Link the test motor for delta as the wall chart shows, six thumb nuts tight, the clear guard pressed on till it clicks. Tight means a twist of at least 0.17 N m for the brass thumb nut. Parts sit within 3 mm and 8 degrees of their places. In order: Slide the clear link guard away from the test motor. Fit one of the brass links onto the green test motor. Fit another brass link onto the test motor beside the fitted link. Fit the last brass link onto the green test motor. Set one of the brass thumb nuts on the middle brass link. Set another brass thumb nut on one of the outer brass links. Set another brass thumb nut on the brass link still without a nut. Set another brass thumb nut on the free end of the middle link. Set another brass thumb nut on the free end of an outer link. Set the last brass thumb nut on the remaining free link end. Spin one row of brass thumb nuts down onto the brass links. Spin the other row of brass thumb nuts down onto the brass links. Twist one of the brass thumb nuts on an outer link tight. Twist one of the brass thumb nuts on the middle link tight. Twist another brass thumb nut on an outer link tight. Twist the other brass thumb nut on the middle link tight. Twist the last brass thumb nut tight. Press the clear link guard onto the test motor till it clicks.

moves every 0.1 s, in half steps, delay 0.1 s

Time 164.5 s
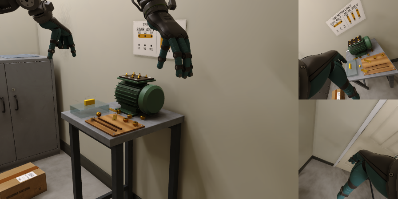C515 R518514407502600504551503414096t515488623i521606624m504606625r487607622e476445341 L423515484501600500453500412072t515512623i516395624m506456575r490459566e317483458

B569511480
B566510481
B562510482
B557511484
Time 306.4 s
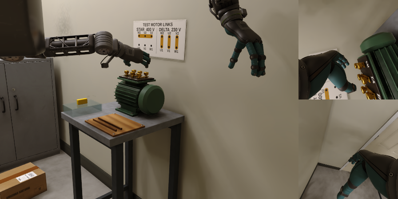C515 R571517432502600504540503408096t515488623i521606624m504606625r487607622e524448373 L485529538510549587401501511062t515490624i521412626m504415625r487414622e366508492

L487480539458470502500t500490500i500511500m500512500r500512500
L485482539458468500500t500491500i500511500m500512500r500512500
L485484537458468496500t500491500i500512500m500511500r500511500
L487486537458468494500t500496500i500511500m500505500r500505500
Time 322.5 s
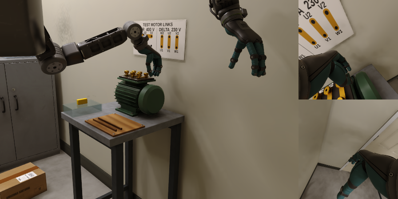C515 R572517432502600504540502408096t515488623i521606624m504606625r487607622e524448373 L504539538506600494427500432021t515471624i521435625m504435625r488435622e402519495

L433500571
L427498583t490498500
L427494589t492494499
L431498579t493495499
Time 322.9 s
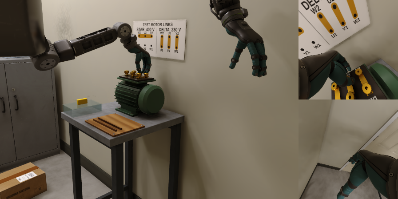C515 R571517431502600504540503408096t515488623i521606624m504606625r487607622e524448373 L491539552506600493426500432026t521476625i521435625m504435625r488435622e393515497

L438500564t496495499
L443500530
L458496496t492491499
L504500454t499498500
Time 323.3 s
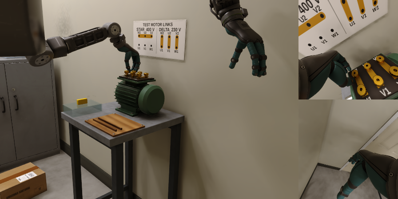C515 R571517432502600504540503408096t515488623i521606624m504606625r487607622e524448373 L477539564506600493427500432023t515473625i521435625m504435625r488435622e387512498

L547504430t501500500
L569502421
L579508409
L571508411
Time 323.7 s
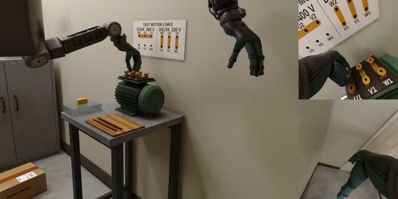C515 R571517433502600504540503409096t515488623i521606624m504606625r487607622e524448373 L482538554506600495427501432024t514470624i521433626m504430627r487434622e386515496

L567508417
L567504419m500505498
L569506421
L560506456
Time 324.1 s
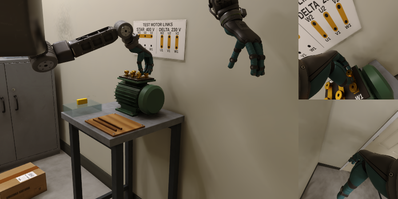C515 R571517433502600504540503409096t515488623i521606624m504606625r487607622e524448373 L497538539506600495427501432024t515470624i521433626m503430627r487434622e395518495

L540504504m500502500
L498498550
L457498568
L435500571
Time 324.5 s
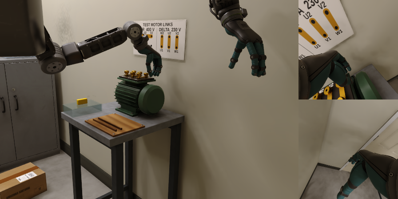C515 R572517432502600504540502408096t515488623i521606624m504606625r487607622e524448373 L504539538506600494427500432021t515471624i521435625m504435625r488435622e402519495

L433500571
L425498583t492502501
L414496597t481500501
L418494595t483493499
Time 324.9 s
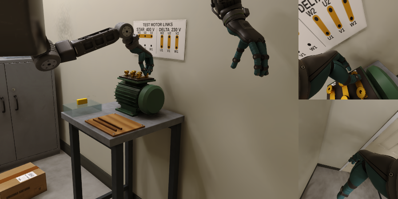C515 R573516430502600503540502408096t515488623i521606624m504606625r487607622e524448373 L493540550506600493427500432028t530478625i521435625m504436625r488435622e394515497

L439498572t489493498
L465502539t492494499
L483496525t491491498
L496498506t499498500
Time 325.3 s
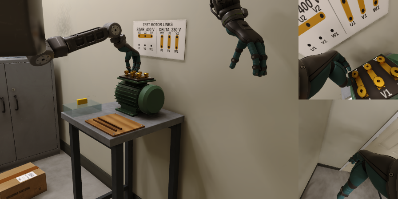C515 R572517431502600504540502408096t515488623i521606624m504606625r487607622e524448373 L479539565506600493427500432023t514473624i521435625m504436625r488435622e388511499

Lt501500500
hold
hold
L483500487
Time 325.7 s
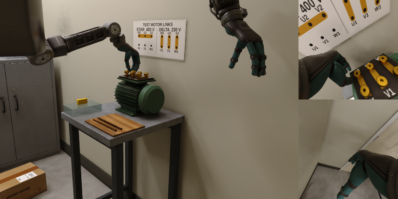C515 R571517432502600504540502408096t515488623i521606624m504606625r487607622e524448373 L478539566506600494427500432021t514471624i521435625m504436625r488435622e388511499

L477502467
L504502446
L544500434
L569500425
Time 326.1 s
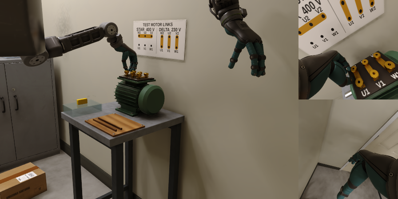C515 R571517432502600504540503408096t515488623i521606624m504606625r487607622e524448373 L476539560506600494427500432022t515471624i520432626m504436625r488435622e384513496

L575508413i501508499
L569508413i500502500
L567508415
L569506417
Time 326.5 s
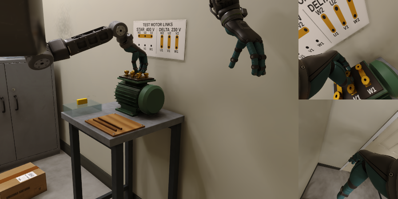C515 R571517432502600504540503408096t515488623i521606624m504606625r487607622e524448373 L490539546506600495427501432024t515471624i521434626m503430627r487433622e390516496

L575506417r501506498
L564506454
L542502504m501502499
L496498550
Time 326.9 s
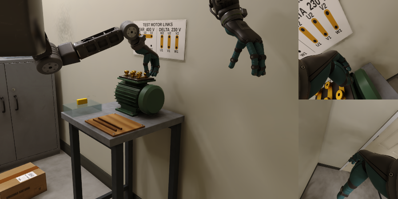C515 R572517431502600503540502408096t515488623i521606624m504606625r487607622e524448373 L504540532506600494427500432021t515471624i521435626m504435625r487434621e400519494

L457498568r500499500
L435502571
L433500571
L425498585t493500500
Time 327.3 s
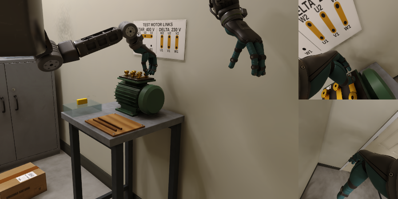C515 R571517431502600504540502408096t515488623i521606624m504606625r487607622e524448373 L498539543507600493426500432022t525472625i521435626m504435625r488435621e398517496

L418494597t487495500
L429496581t493495499
L442498566t492494499
L462500543t493496499
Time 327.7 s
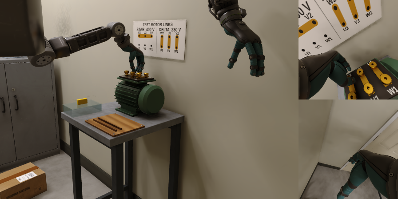C515 R571517432502600504540503409096t515488623i521606624m504606625r487607622e524448373 L483539560506600493427500432025t523475625i521435626m504435625r488434621e389513498

Lt488491499
Lt497496499
Lt499499500
Lt501501500
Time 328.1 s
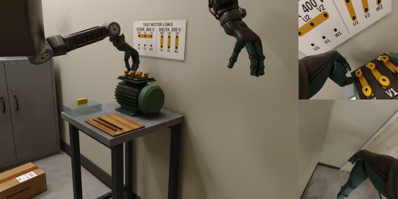C515 R571517432502600504540503409096t515488623i521606624m504606625r487607622e524448373 L478539566506600494427500432020t514470624i521435626m504435625r488434621e388511499

Lt501501500
L484500493
L457502474
L440502454
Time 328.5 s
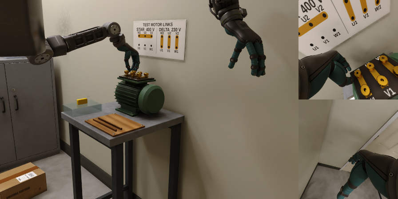C515 R571517432502600504540503408096t515488623i521606624m504606625r487607622e524448373 L477539565506600494427500432021t515471624i521435626m504435625r488434621e387511499

L442502442
L476500435
L525500429
L559500428
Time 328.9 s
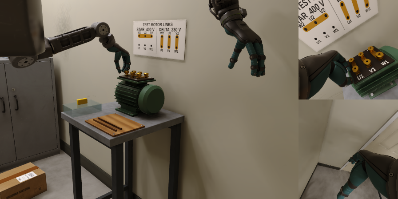C515 R571517432502600504540503408096t515488623i521606624m504606625r487607622e524448373 L467539554506600494427500432021t515471624i521435626m504435625r488434621e374514491

L571504419
L571506415
L569506417r501505500
L569504417
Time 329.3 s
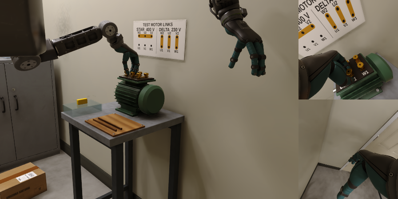C515 R571517432502600504540503408096t515488623i521606624m504606625r487607622e524448373 L480539540506600495427501432025t515471624i521432626m504430626r487433621e379517492

L569504419r501506499
L564504440
L553504484m500504499
L519502531
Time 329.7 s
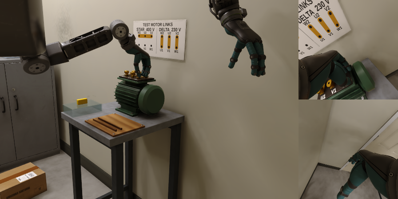C515 R571517432502600504540502408096t515488623i521606624m504606625r487607622e524448373 L494539525506600494427500432021t515471624i521435626m504434625r487433622e389520492

L476498561
L443498572r500499500
L429504577
L423508585m499495503
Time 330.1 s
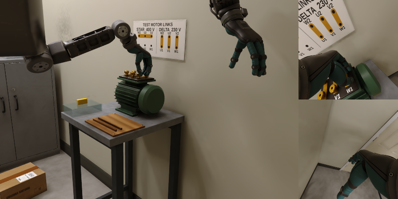C515 R572517431502600504540502408096t515488623i521606624m504606625r487607622e524448373 L492538534507600493426501433019t516471624i521435626m505440623r488437621e388518494

L425502589t494494499i500499500m499496501
L429504585t497497500i500499500m499495502
L431502583t493492499
L434504559t496496499
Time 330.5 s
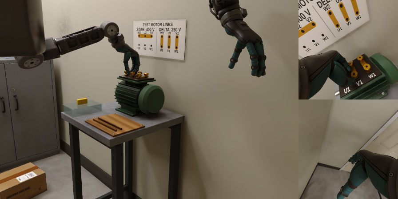C515 R571517431502600504540502408096t515488623i521606624m504606625r487607622e524448373 L477539549507600494426501433023t518475625i521436625m505438624r488437621e380514494

L441506518t493494499m499494502
L479500473t496495499m500499500
L528502439t499499500
L559502428m500501500
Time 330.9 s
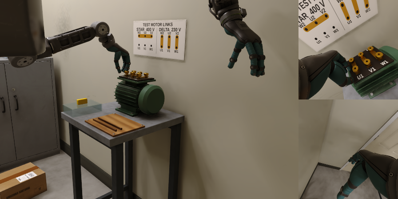C515 R571517432502600504540503409096t515488623i521606624m504606625r487607622e524448373 L467539554506600494427500432021t515471624i521435625m504434625r488434621e374514492

L571502419t500501500i501507499
L569504417m501506498
L567506417r501505499
L569506417
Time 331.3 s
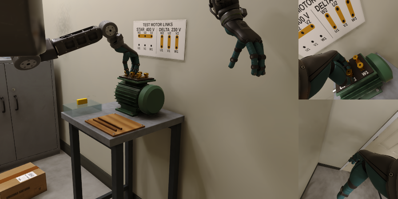C515 R571517432502600504540503408096t515488623i521606624m504606625r487607622e524448373 L480539540506600495427501432025t514471624i521432626m503430627r488433622e379516492

L569504417
L562504440i500505499r500502500
L551504484
L519500531
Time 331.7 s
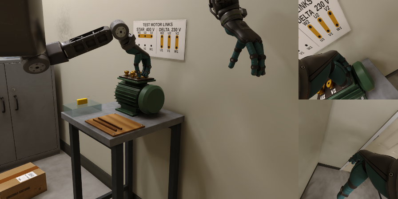C515 R571517432502600504540502408096t515488623i521606624m504606625r487607622e524448373 L494539525506600494427500432022t514471624i521435626m504435625r488433622e388519492

L476496561
L443498572
L427504577r499495501
L423508583t499500500m499495503
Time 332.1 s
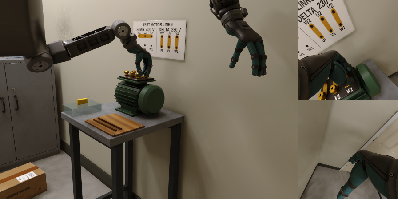C515 R572517431502600504540502408096t515488623i521606624m504606625r487607622e524448373 L492538534507600493426501433019t516472624i521436625m505440623r488437621e388517494

L425502589t494493499i500498500
L429504583t498497499i500499500
L429502583t493492498m499496501
L434504557m499496501
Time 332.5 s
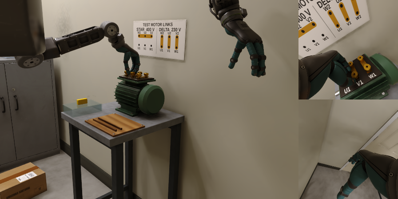C515 R571517431502600504540502408096t515488623i521606624m504606625r487607622e524448373 L477539549507600494426501433023t518474625i521435625m505438625r488437621e379513494

L443506518t493494499m499494502
L481500473t496495499m500499500
L528502439t499499500m500501500
L557502428
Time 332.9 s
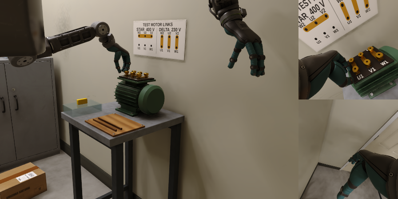C515 R571517432502600504540503409096t515488623i521606624m504606625r487607622e524448373 L467539554506600494427500432021t515471624i521435625m504434626r488434621e373513492

L569504419t501501501i501507499
L569506417
L569504417r501505499
L567504417
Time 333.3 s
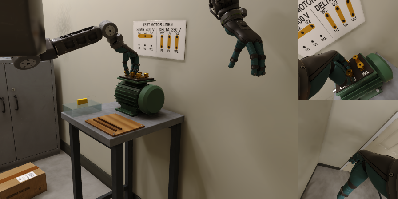C515 R571517432502600504540503408096t515488623i521606624m504606625r487607622e524448373 L480539540506600495427501432025t515471625i521433626m503431627r488433622e378516492

L567504417
L562504440
L553504482
L519500531
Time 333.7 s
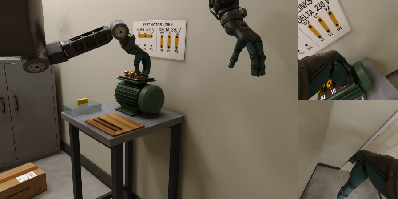C515 R571517432502600504540502408096t515488623i521606624m504606625r487607622e524448373 L493539525506600494427500432022t515472625i521436625m504434626r488433622e388519493

L474498561i500499500
L443500572
L429504577r499495502
L421508585m499495502
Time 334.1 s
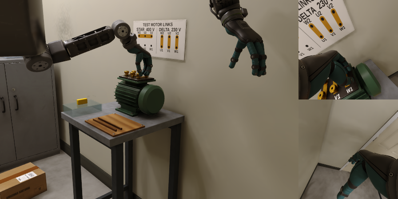C515 R572517431502600504540502408096t515488623i521606624m504606625r487607622e524448373 L492538534507600493426501433019t516472625i521435625m506440623r488437621e388517494

L423502589t493494499m499495502
L427504585t497496499m499495502
L431502583
L434506557t496496499
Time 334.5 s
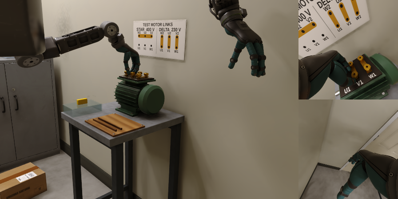C515 R571517432502600504540502409096t515488623i521606624m504606625r487607622e524448373 L477538549507600494426501433023t518474625i521435625m505438625r488436621e379513495

L441506518t493495499m499494502
L479500473t495495499m500499500
L528502439t499499500
L559502428
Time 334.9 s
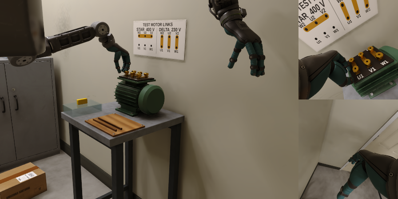C515 R571517432502600504540503409096t515488623i521606624m504606625r487607622e524448373 L467539554506600494427500432022t515471624i521435625m504434626r488434622e373513492

L571502421t501500500i501507499
L569504417m500506498
L567504417r500505499
L567504417
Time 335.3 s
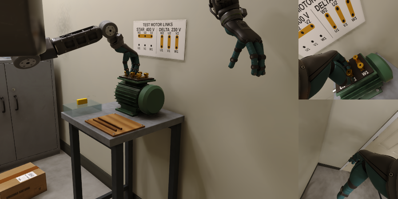C515 R571517432502600504540503408096t515488623i521606624m504606625r487607622e524448373 L480539540506600495427501432025t515471624i521432626m503430626r488433622e378515493

L569504417
L564504440i500506499
L551504482i500501500m501504499
L519500531
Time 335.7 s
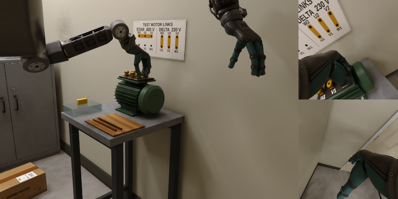C515 R571517432502600504540502408096t515488623i521606624m504606625r487607622e524448373 L494539525506600494427500432021t515471624i521435626m503435625r487433622e388519493

L474498563
L443500572
L429504577r499494501
L423508583m499494503
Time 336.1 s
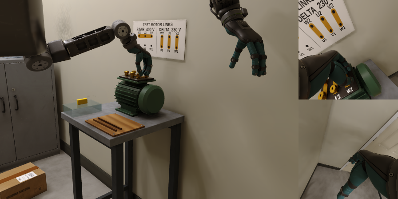C515 R572517431502600504540502408096t515488623i521606624m504606625r487607622e524448373 L492538534507600494426501433018t517471624i521436626m505440623r488437621e387516495

L423502589r500499500
L441504570t496496499m499495502
L469502539t493492498
Lt497496499
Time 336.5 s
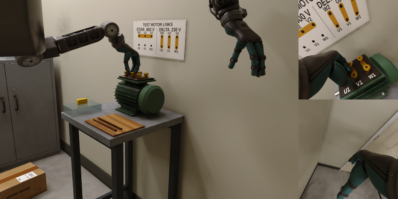C515 R571517432502600504540503409096t515488623i521606624m504606625r487607622e524448373 L478539549507600494426501432023t517474625i521436626m505436625r488437621e379513495

Lt500499500r500497501
Lm499495502
L481506523t501501500m498494502
L456506550r499496501
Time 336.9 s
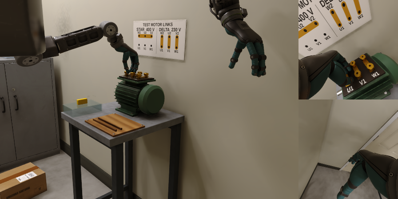C515 R571517432502600504540502408096t515488623i521606624m504606625r487607622e524448373 L477539549507600494426501433019t515471624i521436626m505439624r488436621e379512495

L446506558m498491503r500499500
L464506541t493497500m498490504r500501500
Lt493493499m501500500
Lt498498500m501503499
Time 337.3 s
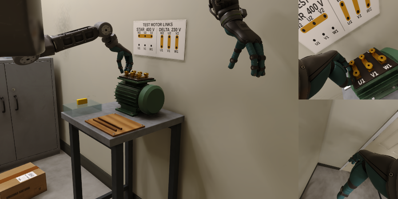C515 R571517432502600504540503409096t515488623i521606624m504606625r487607622e524448373 L469539558506600494427500432025t517473624i521436626m503432626r487434622e376511495

hold
hold
L498498502
L498500500
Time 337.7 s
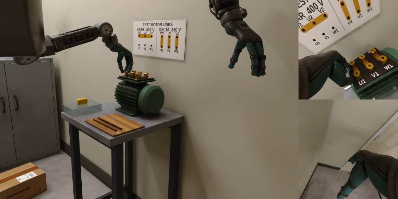C515 R571517432502600504540503408096t515488623i521606624m504606625r487607622e524448373 L470539558506600494427500432021t515471624i521436626m504434625r488434622e376511495

L498500500
hold
hold
hold
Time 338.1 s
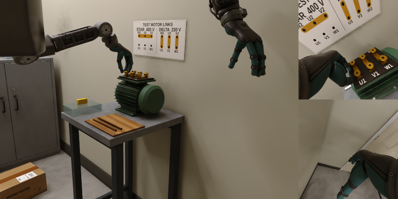C515 R571517432502600504540503408096t515488623i521606624m504606625r487607622e524448373 L469539558506600494427500432021t515471624i521436626m504434625r488434622e376511495

L483500485
L475500467
L502502448
L544502436
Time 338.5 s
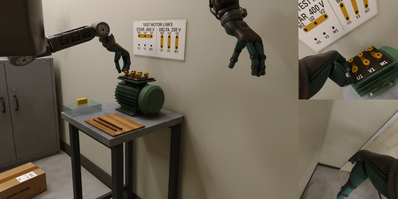C515 R571517432502600504540503408096t515488623i521606624m504606625r487607622e524448373 L466539553506600494427500432021t515471624i521435626m504435625r488434622e373512493

L569502425
L573504415i501508498
L569506415i500502499m501505498
L567504417m500502500
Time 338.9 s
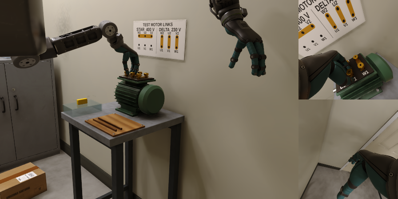C515 R572517432502600504540502408096t515488623i521606624m504606625r487607622e524448373 L480539540506600495427501432025t515471624i521432626m503430627r487433622e377514493

L567504419m501507498
L569506421m500501500r501506498
L558506458m501506498r500501499
L538502507r501505499
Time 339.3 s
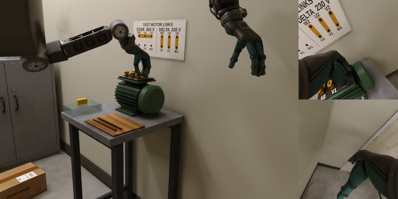C515 R571517432502600504540502408096t515488623i521606624m504606625r487607622e524448373 L493539525506600494427500432022t515471624i521435625m504435625r487433622e386518493

L498498550
L457498570m500499500
L433502575
L425506579r499496501
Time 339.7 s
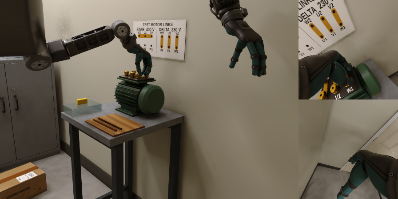C515 R572517431502600504540502408096t515488623i521606624m504606625r487607622e524448373 L492538534507600493426501433019t517472625i521435625m505440623r488436621e388516495

L423506587t494497499m499495502r500499500
L429500585t495495499
L429504581m499495503
L433502575m500499501r499497501
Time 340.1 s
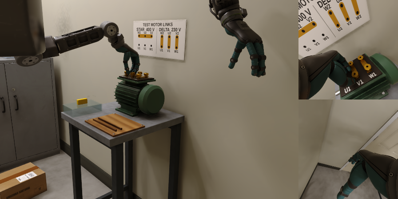C515 R571517432502600504540502408096t515488623i521606624m504606625r487607622e524448373 L477539549507600494426501432022t516474625i521436625m505438624r488436621e379512495

L439506538t496497499
L460500494t495492498
L504502450t500498500
L543504432t501500500
